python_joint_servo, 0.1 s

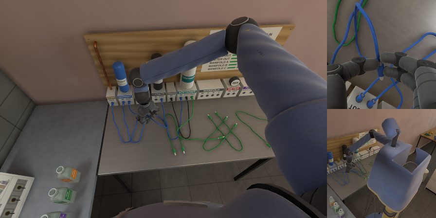R joints 87 18 -114 104 -70 -18 59, 690 -11 103, 15 -7 -99, -45 88 -14, 4, tips 0 -16 159, 15 6 160, -15 14 160. Torso joints 923. Base. Head -9 51. Camera 133 -16 882, 62 -10 -78, -16 -99 0
arm.servo_j([1.514, 0.307, -1.987, 1.812, -1.226, -0.317, 1.023])
arm.gripper.move(0.004)
arm.move_thumb(0.000, -0.016, 0.159)
arm.move_index(0.015, 0.006, 0.160)
arm.move_middle(-0.015, 0.014, 0.160)
torso.move(0.923)
base.move(0.000, 0.000, 0.000)
head.move(-0.157, 0.891)

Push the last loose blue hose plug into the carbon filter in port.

arm.servo_j([1.553, 0.288, -2.025, 1.734, -1.254, -0.249, 1.294])
arm.gripper.move(0.000)
arm.move_thumb(0.000, -0.009, 0.156)
arm.move_index(0.015, 0.000, 0.157)
arm.move_middle(-0.015, 0.008, 0.158)
torso.move(0.921)
head.move(-0.156, 0.891)
